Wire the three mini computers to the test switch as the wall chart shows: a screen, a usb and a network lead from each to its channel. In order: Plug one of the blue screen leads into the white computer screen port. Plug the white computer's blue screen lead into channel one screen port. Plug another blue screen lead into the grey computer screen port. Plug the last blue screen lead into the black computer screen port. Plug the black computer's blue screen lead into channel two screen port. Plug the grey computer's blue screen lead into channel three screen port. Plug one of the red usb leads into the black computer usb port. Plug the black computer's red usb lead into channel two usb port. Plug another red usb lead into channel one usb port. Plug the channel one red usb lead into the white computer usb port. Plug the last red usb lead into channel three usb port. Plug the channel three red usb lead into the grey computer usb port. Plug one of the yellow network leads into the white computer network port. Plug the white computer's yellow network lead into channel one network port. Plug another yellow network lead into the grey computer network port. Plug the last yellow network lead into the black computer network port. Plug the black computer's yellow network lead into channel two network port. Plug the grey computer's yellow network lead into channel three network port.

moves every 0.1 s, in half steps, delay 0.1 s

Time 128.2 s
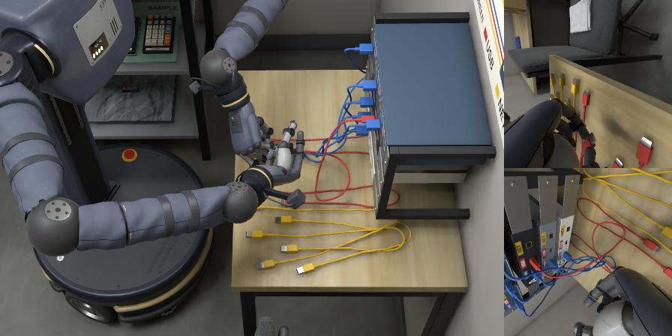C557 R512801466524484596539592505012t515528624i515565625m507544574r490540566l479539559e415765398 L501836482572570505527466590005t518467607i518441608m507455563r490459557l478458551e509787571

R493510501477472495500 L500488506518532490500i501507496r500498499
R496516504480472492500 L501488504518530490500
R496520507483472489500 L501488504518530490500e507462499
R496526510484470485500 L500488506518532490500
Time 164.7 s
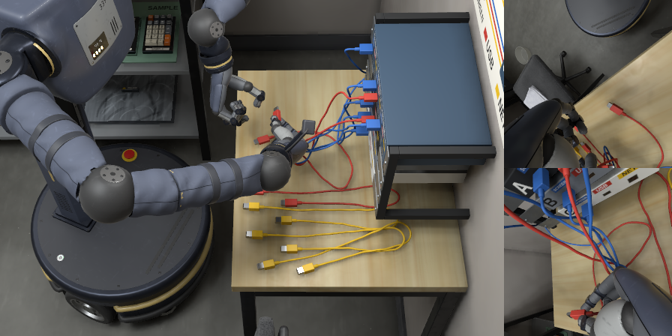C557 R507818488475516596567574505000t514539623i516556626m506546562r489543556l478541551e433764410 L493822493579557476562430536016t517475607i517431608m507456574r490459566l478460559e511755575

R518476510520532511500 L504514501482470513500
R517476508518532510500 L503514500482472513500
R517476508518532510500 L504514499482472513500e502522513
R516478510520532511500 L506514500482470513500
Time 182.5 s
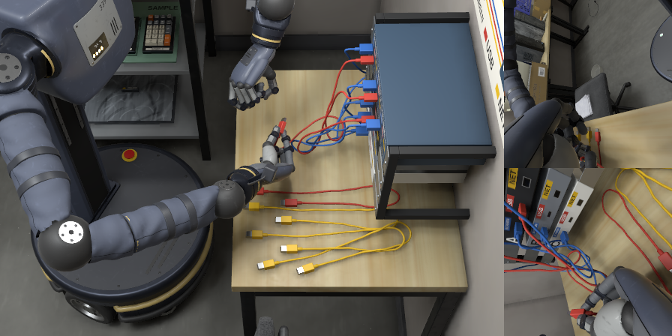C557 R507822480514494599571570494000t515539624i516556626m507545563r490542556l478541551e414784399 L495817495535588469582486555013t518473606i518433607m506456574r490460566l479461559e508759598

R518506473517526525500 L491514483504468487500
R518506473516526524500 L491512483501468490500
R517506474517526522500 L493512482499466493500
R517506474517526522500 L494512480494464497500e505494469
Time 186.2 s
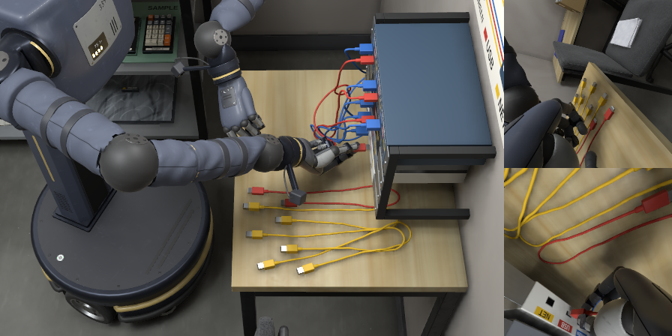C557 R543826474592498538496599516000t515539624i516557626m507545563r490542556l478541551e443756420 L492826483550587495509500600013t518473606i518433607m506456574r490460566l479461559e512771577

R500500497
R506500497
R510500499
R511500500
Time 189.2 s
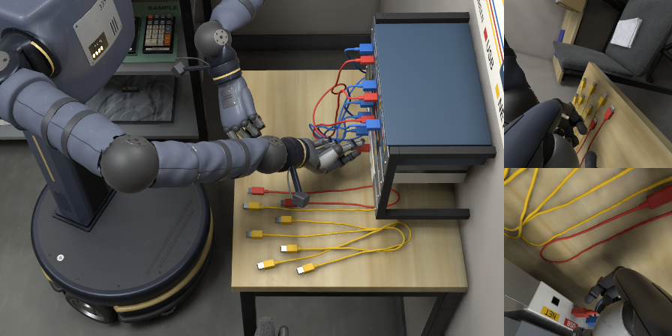C557 R544825473593497536496598519028t515517624i515577625m506544573r490540566l479539558e443757421 L491826483550587495509500600013t518473606i518433607m506456574r490460566l479461559e512771577

R462498496497492494500i500497500m500500503l500500501
R442498493496488493500r500500499
R431496491496486493500m500500499
R432494489494484492500
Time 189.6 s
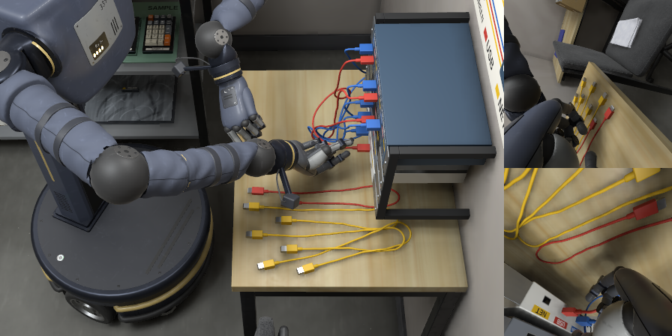C557 R535824472590495542498599516027t515518625i515576625m506543576r490540567l479539559e435758412 L492826483550587495509500600013t518473606i518433607m506456574r490460566l479461559e512771577

R442494485493480490500t500504500i500496500m500500498 L500500497
R456492476491476489500t500505500i500490500 L500508483
R467488465490474487500t500505500i500496500 L498518462e498508456
R477486458487470485500t500505500i500495500 L498528434e495516431
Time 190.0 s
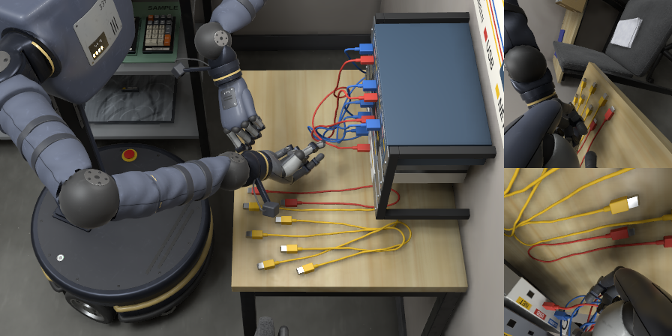C557 R522822468581491558505599510019t515522625i515569625m506543574r490540566l479539559e424760403 L491828479550587496509500600013t518473606i518433607m506456574r490460566l479461559e512772573

R484482453486468483500t500505500i500497500e464502479 L498534417e491524418
R487482453487468485500t500505500e470500485 L499532426e488520429
R488480455489468483500t501508498i501492498m500500499r500500499l500500499e476504487 L500524449e491516455
R490482456489466483500t500502500i500499500m500501500r499500500l501500500e482508490 L500510475
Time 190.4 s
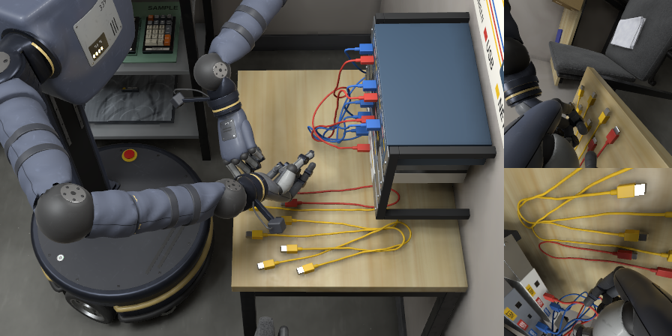C557 R519819459566489574514599503013t515527625i515567625m506543574r490540566l479539559e417761399 L491834465550587496509500600013t518473606i518433607m506456574r490460566l479461559e510776558

R490482459487468485500r499500500e487508493
R491486466490474487500m500500501r500500501l500500501
R494488475493482490500
R496496487496490496500
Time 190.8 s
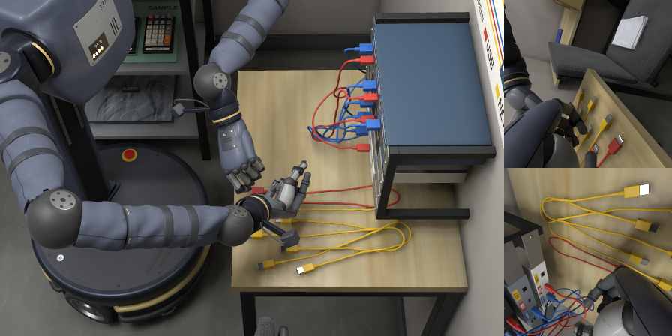C557 R516815452547489587524597499012t515528625i516566625m506544574r490540566l479539560e415762398 L491835463550587496509500600013t518473606i518433607m506456574r490460566l479461559e510776558

R499498496
Rr500500499
L500500500
L500502500t499502500i499499500
L503506500500492500500
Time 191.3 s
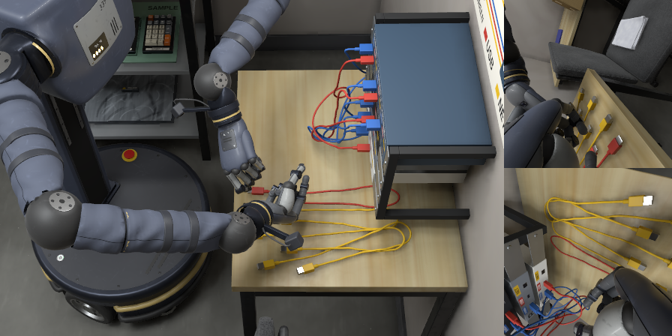C557 R516815451545490589525597499011t515528625i516566625m506543575r490540566l478539560e415762398 L491835463550587495509500600013t518473606i518433607m506456574r490460566l479461559e510776558

L506512500500482500500
L508518500500474500500
L508524500500466500500
L510526501500462500500
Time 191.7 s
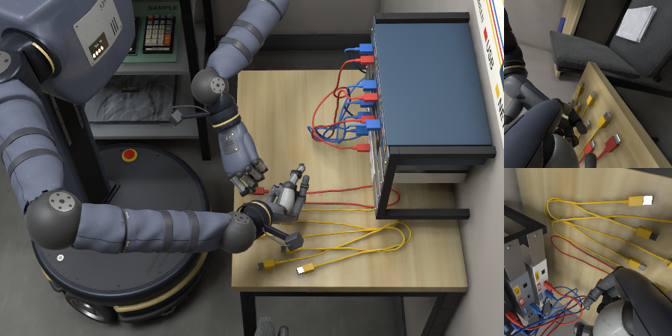C557 R516815451545490589525597499011t515528625i516566625m506543575r490540566l478539560e415762398 L493838463549587503494500600016t517475606i517432607m506456574r490460566l479461559e508781554

L510526501500462500500
L511526500500464500500e486522469
L508528500500470500500e486520472
L506528500500482500500e490518485
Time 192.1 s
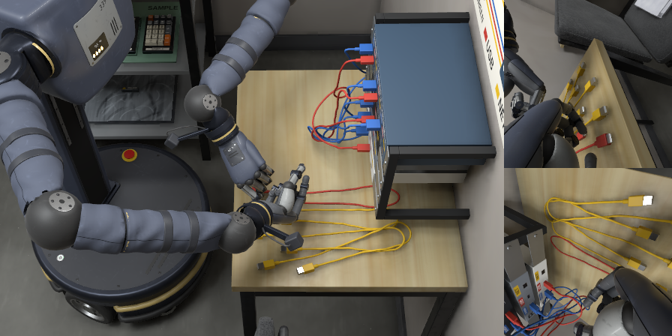C557 R516815451545490589525597499011t515528625i516566625m506543575r490540566l478539560e415762398 L495844464546587516467500594016t517475606i517432607m506456574r490460566l479461559e505786547

L501528501t501497500i500503500
L501516504500504500500
L501506510500514500500
L500502514500526500500t500497499i500503499r500500499
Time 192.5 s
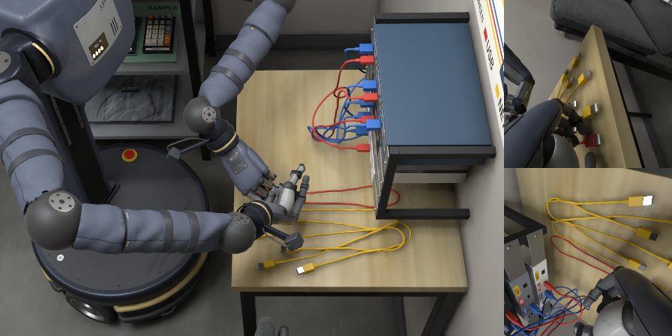C557 R516815451545489589525597499011t515528625i516566625m506543575r490540566l478539560e415762398 L495849464546587518464500593012t517472606i517434607m506456574r490460566l479461559e505788549

L499504516500536500500t500499500i500502500r500500501
L497504514500538500500r499500500
L496502510500538500500t500496498i501506498m501500498r500500498l500499498e514480539
L494502506499536501500t500499500i500502500m500500501r500500499l500499500e512480534
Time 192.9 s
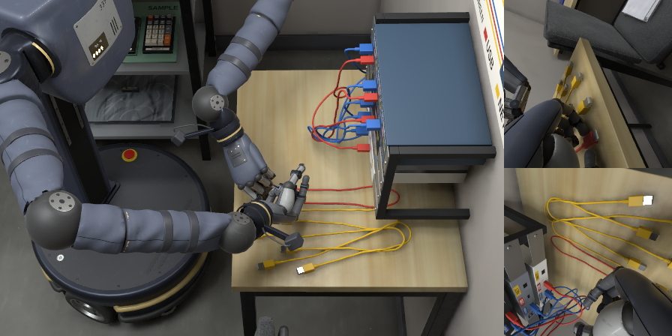C557 R516815451545490589525597499011t515528625i516566625m506543575r490540566l478539560e415762398 L495849467549587506489500599010t517471606i518435607m506457574r490460566l479461559e508785557

L496502504499530501500t501496499i501504499m500500498r500500498l500500499e509484528
L497502503500518500500t500497502i500503502m500500502r500500502l500501501
Lt500497501
L499502501t500501500i500501500r500500501
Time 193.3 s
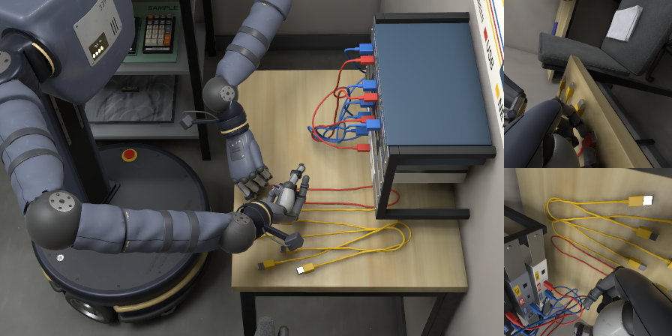C557 R516815451545490589525597499011t515528625i516566625m506543575r490540566l478539560e415762398 L494849467549587496507500600005t518467606i518439608m506457573r490460565l479461559e509783561

Lt501495496i501505496m500500498r500500498l500499499
L501504501501500499500t501490494i502510494m500500497r500500497l501500497
L500502500t501488494i502510494m500500497r500500497l501499497
L500502500500498497500t501488495i502512495m500500497r500500497
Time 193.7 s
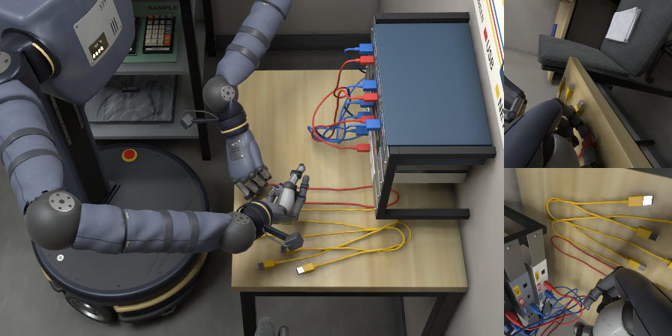C557 R516815451545490589525597499011t515528625i516566625m506543575r490540566l478539560e415762398 L494850467550587497507500600004t518467605i518440607m506457572r490460563l479461557e509783561

L500498500500500497500t501488495m500500497r500500497l501499498
L500484500503504497500t501489495i502511495m500500497r500500497l500500498
L501468501507508496500t500490496i502510495m500500497r500500497l500500498
L501460501511514494500t500494498i501506497m500500497l500500498
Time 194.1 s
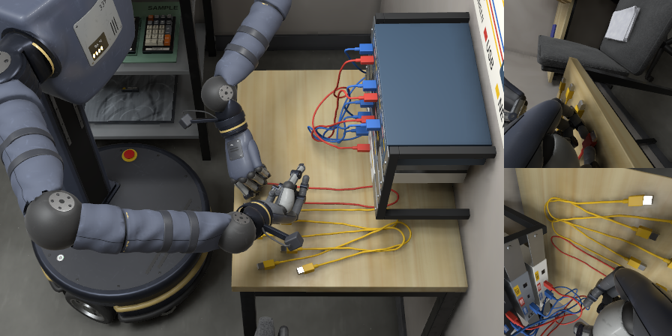C557 R516815451545490589525597499011t515528625i516566625m506543575r490540566l478539560e415762398 L494847467551586497509498600004t518467606i518440608m506457568r490460560l479460555e510780560

L501464501515520493500t500495498i501505497m500500497r500499497l500499498
L503472503521522493500m500500497l500499498
L504480504525524491500l500499498
L504486504525526491500e496442479
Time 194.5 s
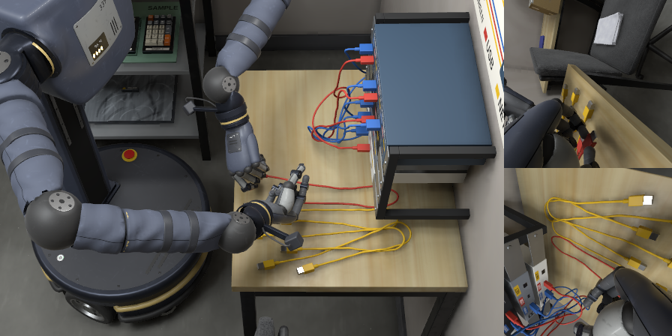C557 R516815451545489589525597499011t515528625i516566625m506543575r490540566l478539560e415762398 L495840468556583500523484596004t518467606i518440608m507457565r490459557l478459552e510769558

R500500500499500499500 L506486503525526491500m500499499r499499499l500499499
R497500503497494494500 L504486504525524491500i501506497
R497500506494486492500 L504486504525524491500m500499499r500499499
R496504507491478489500 L504486504523526491500m500499499r500498499
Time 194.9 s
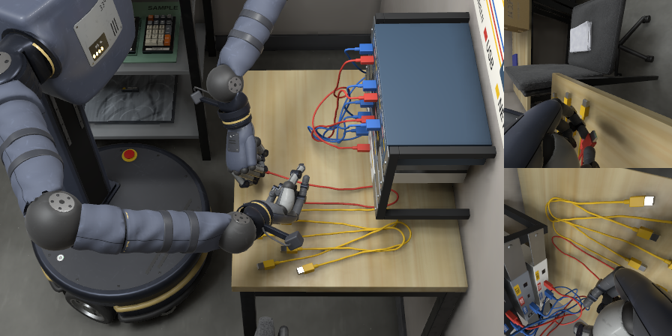C557 R515815451542490590528596498011t515528625i516566625m506543575r490540566l478539560e415763398 L496838469562579504539465585004t518467606i518440608m506456563r490458556l478458551e508758553

R494506511489472486500 L506486506521526490500
R493506513487468485500 L504486507520526489500
R493506513486468483500 L504486507520528489500
R493504513486468483500 L506486506518528487500
